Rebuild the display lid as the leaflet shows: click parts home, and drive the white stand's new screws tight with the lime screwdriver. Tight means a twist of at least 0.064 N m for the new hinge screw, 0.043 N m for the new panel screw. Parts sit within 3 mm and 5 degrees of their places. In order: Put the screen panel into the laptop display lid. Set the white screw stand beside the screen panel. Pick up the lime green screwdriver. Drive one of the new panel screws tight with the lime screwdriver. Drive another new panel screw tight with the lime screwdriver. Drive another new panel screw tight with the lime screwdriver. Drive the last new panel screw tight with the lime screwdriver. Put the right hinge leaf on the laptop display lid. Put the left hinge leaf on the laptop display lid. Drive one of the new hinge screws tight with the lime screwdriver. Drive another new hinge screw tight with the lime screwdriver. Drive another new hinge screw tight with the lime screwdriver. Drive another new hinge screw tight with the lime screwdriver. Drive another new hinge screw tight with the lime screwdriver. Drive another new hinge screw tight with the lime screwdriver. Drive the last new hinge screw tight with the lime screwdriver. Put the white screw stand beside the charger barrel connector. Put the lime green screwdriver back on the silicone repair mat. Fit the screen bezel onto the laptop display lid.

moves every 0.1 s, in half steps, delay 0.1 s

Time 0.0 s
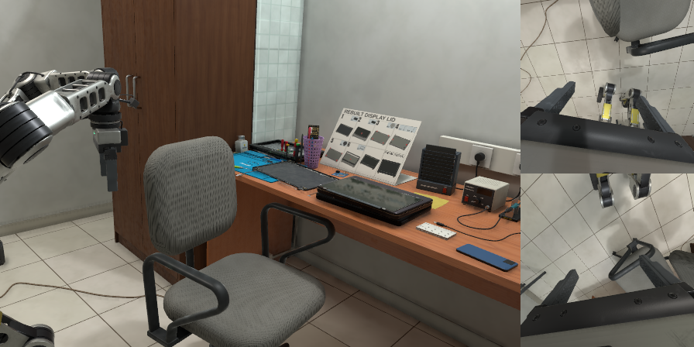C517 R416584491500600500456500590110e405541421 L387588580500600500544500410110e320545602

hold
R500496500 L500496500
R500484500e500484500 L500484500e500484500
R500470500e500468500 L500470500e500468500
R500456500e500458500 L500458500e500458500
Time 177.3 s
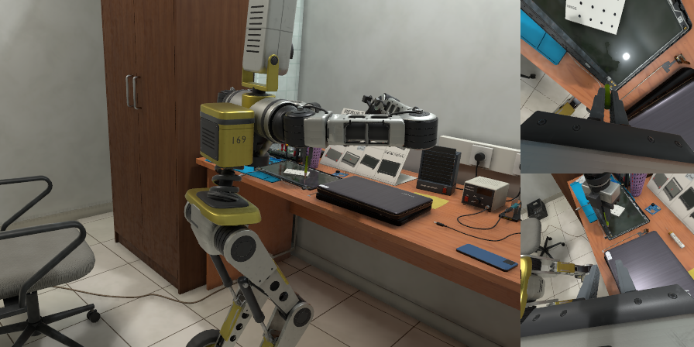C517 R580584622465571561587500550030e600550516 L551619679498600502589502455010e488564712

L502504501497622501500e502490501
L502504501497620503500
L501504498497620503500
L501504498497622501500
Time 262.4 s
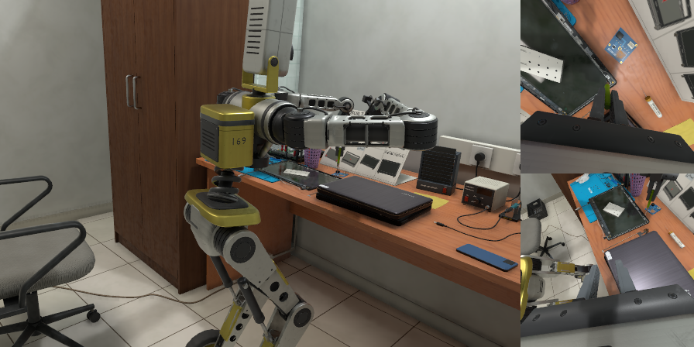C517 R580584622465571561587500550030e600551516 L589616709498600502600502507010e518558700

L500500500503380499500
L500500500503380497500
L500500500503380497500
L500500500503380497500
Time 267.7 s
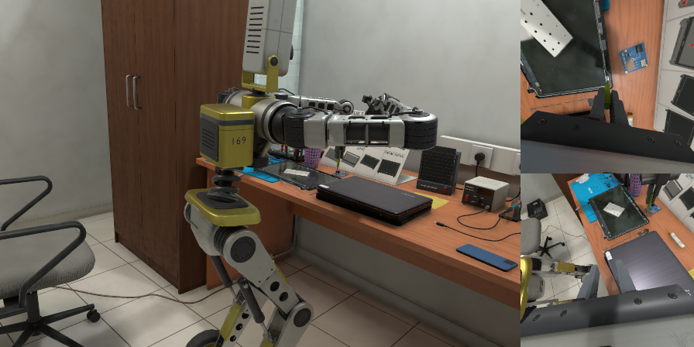C517 R580584622465571561587500550030e600551516 L589619709498600502599502514010e518560700

L500504500497622503500
L498504499497622501500
L498504499497622501500
L500504500497620503500
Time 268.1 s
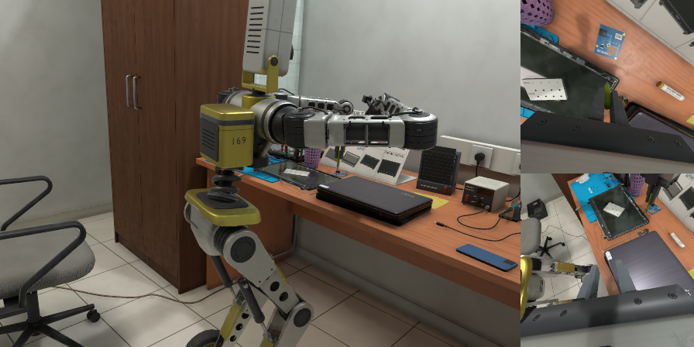C517 R580584622465571561587500550030e600551516 L589619709499600502572502431010e518560700

L500504500497612503500
L500504500499572502500
L500504500499528502500
hold
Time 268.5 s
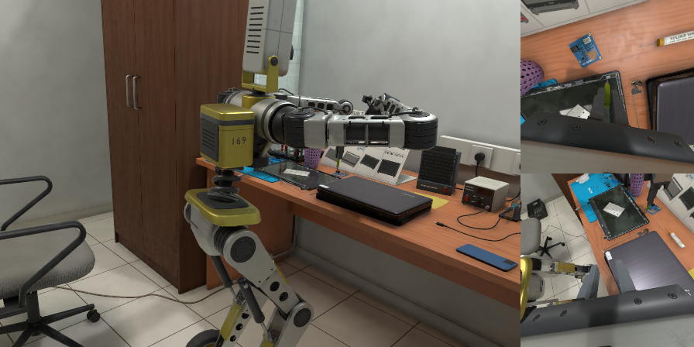C517 R580584622465571561587500550030e600551516 L589619709498600502526502404010e518560700

hold
hold
L500498500500488500500
L500494500500472500500
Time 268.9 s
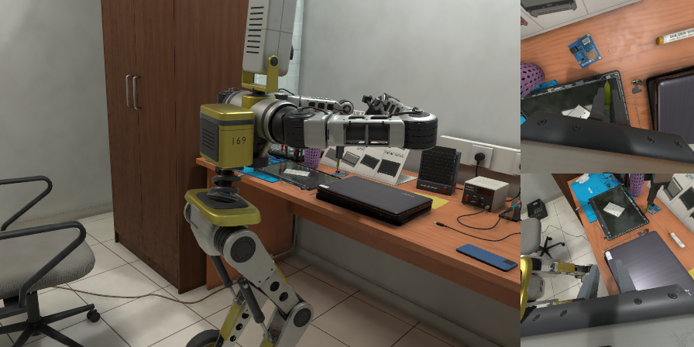C517 R580584622465571561587500550030e600551516 L589619709498600502529502404010e518560700

L500490500501446498500
L500488500501418498500e497488501
L500490500503396499500
L502492501503386499500
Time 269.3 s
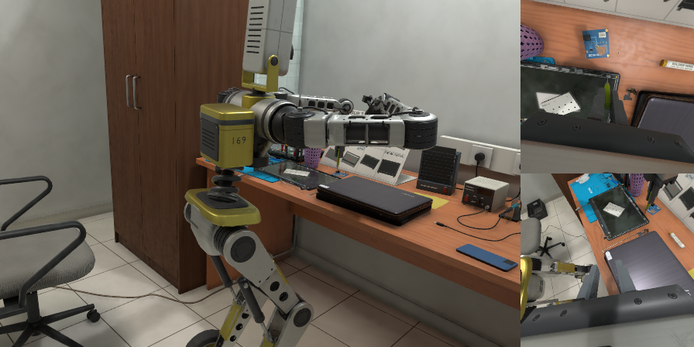C517 R580584622465571561587500550030e600550516 L589617709498600502576503435010e518559700

L502492501503382497500
L500492500503380497500
L500496500503378497500
L502498501503378499500
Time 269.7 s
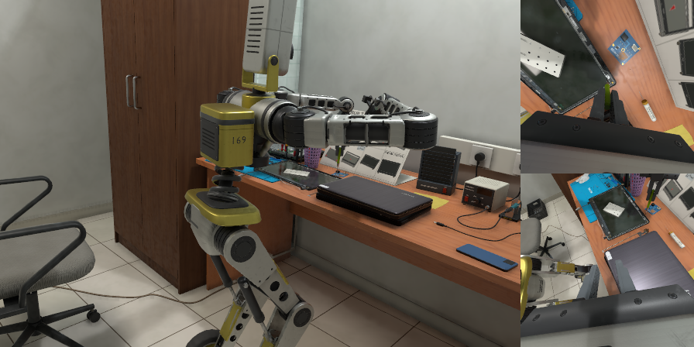C517 R580584622465571561587500550030e600550516 L589616709498600502598502518010e518558700

L500500500503380499500
L500500500503380497500
L499500502503380497500
L499500502501380496500
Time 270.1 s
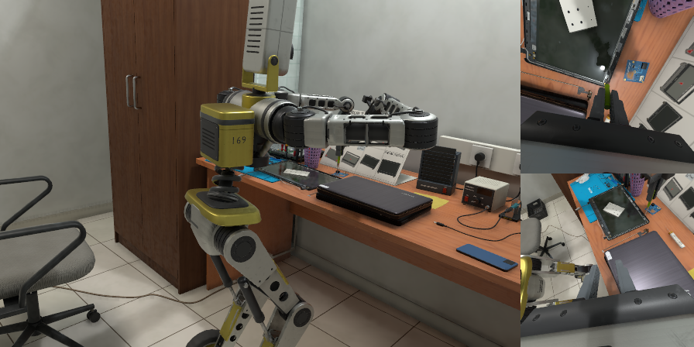C517 R580584622465571561587500550030e600550516 L589616709498600502547499588010e518558700

L500500500503380497500
L500500500503380499500
L501500498503380499500
L500500500503378499500e500492500
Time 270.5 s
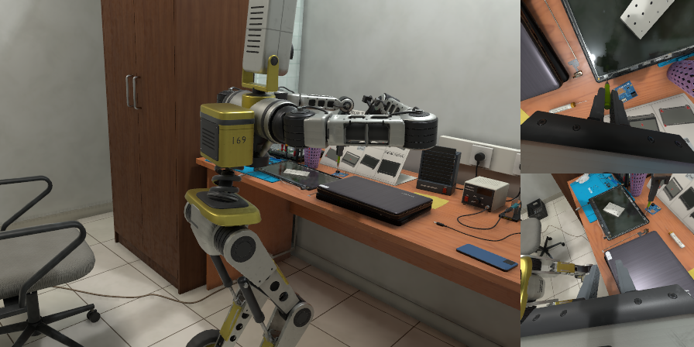C517 R580584622465571561587500550030e600550516 L589616709498600502461498592010e518559700

L500500500503378497500
L500500500503380497500
L497500501503380499500
L497500501501380498500
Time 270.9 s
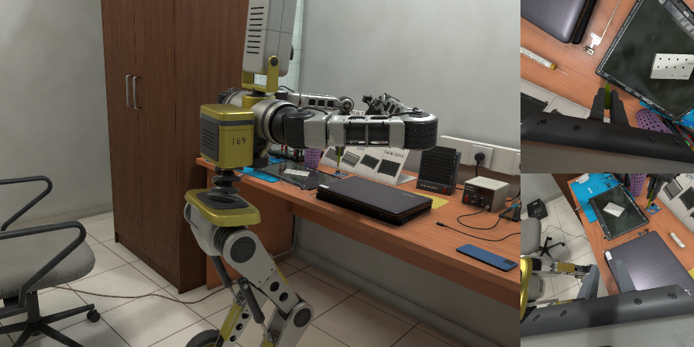C517 R580584622465571561587500550030e600551516 L589616709498600502404497526010e518558700

L500500500501380496500
L501500498503378499500
L501500498503378499500
L501500498503380499500
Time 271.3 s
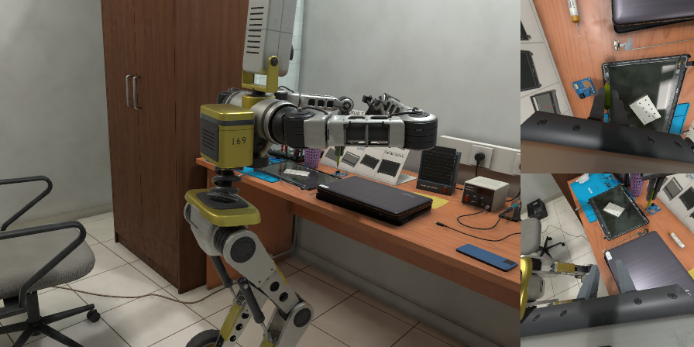C517 R580584622465571561587500550030e600551516 L589616709498600502420499440010e518558700

L500500500503380499500
L500500500503388499500
L500500500501430498500
L500500500501474498500
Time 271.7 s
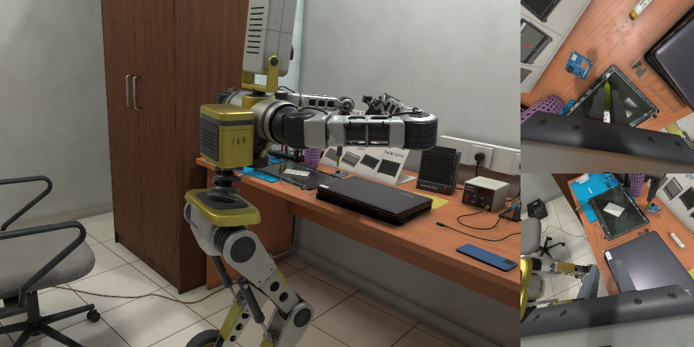C517 R580584622465571561587500550030e600551516 L589616709498600502481501402010e518558700

hold
hold
hold
L500506500
L500514500
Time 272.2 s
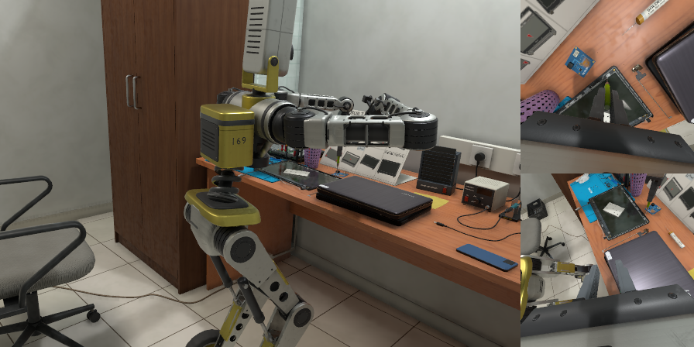C517 R580584622465571561587500550030e600551516 L589617709498600502483502401010e518558700

L500516500
L500510500
L500508500
L500506500
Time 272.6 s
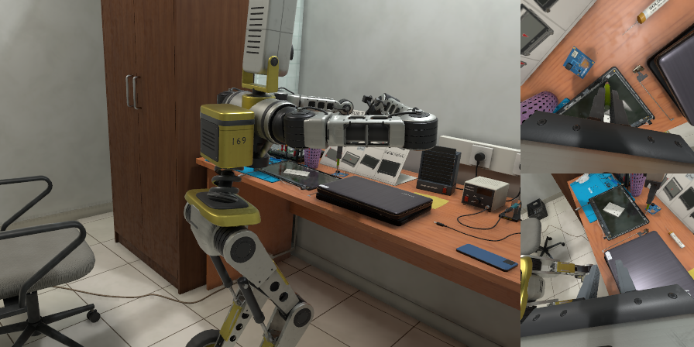C517 R580584622465571561587500550030e600551516 L589619709498600502483502401010e518560700

L500504500
L500504500500510500500
L500504500497550501500
L499504502497594501500
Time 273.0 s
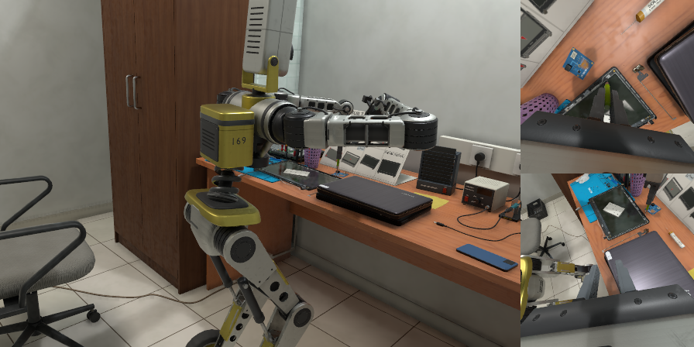C517 R580584622465571561587500550030e600551516 L589619709498600502468501405010e518560700

L499504502497616501500
L499504502499622502500
L500504500499622504500
L500504500497620503500
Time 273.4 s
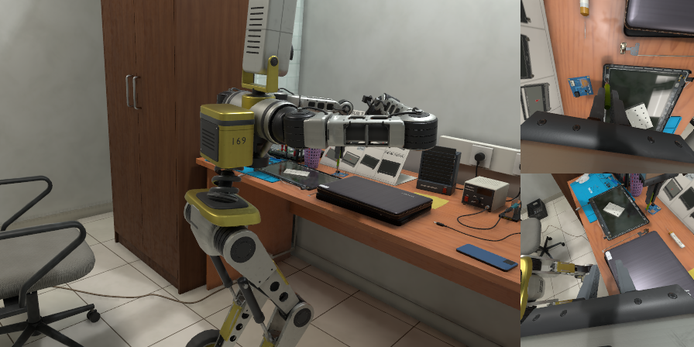C517 R580584622465571561587500550030e600551516 L589619709498600502406499465010e518560700

L500504500497620501500
L499504502497620501500
L501504503497622501500
L502504501497622501500
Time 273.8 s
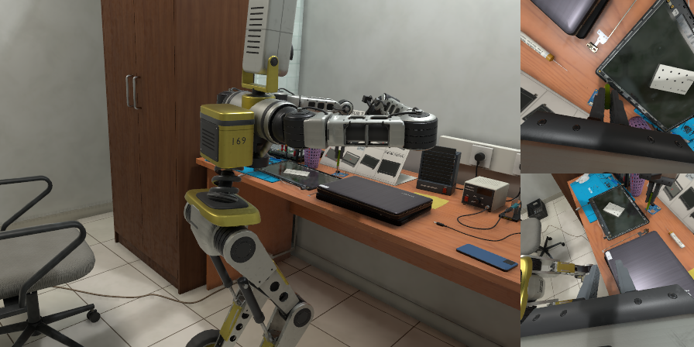C517 R580584622465571561587500550030e600551516 L589619709498600501414498551010e518560700

L500504500499620502500
L500504500499620502500
L499504502497622503500
L502504501497622503500
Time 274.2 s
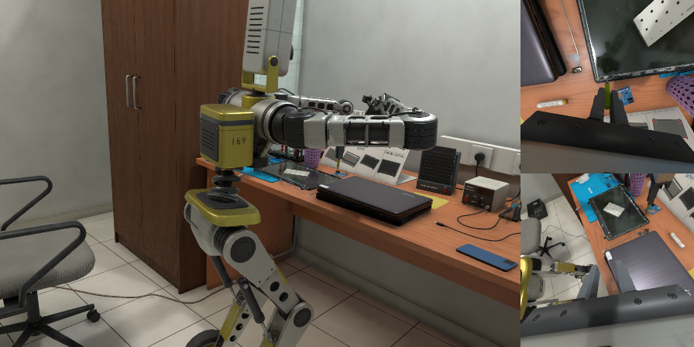C517 R580584622465571561587500550030e600551516 L589619709498600502487498599010e518560700

L500504500497622501500
L500504500497622501500
L500504500497620501500
L500504500497620503500
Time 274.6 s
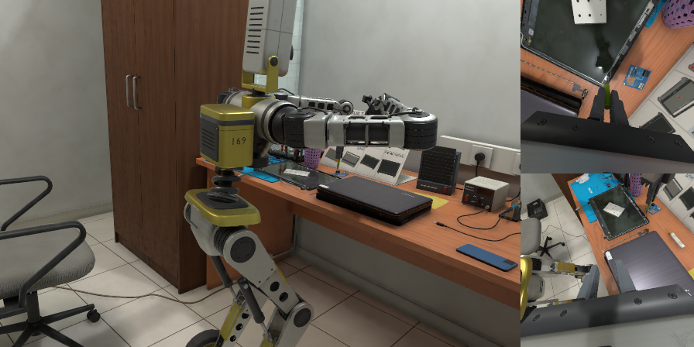C517 R580584622465571561587500550030e600551516 L589619709498600502569500572010e518560700

L500504500497622503500e501496498
L500504500497622501500
L500504500497622501500
L500504500497622501500
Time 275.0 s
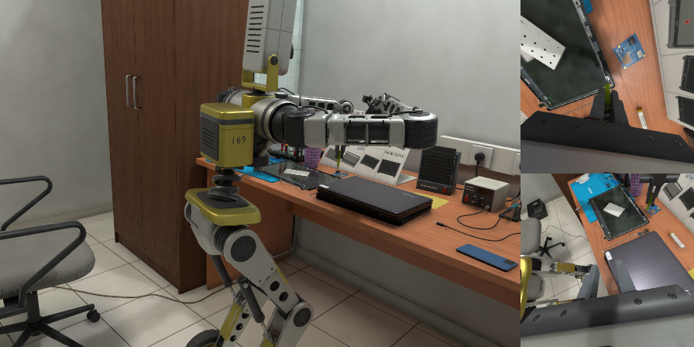C517 R580584622465571561587500550030e600550516 L589619709498600502600502491010e518560700

L500504500499622504500
L500504500499620504500
L500504500497620503500
L499504502497614501500
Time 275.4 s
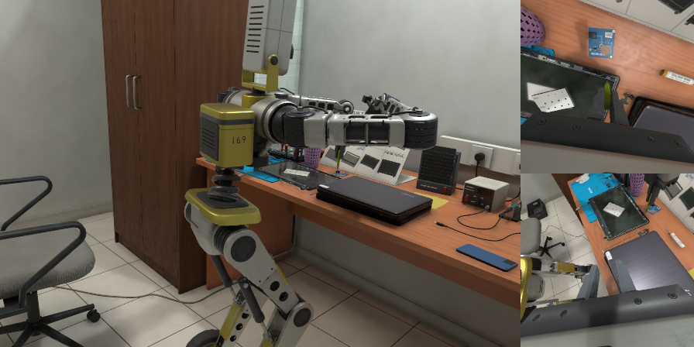C517 R580584622465571561587500550030e600550516 L589619709498600502555503416010e518560700

L499504502497572501500
L500504500499526502500
hold
hold
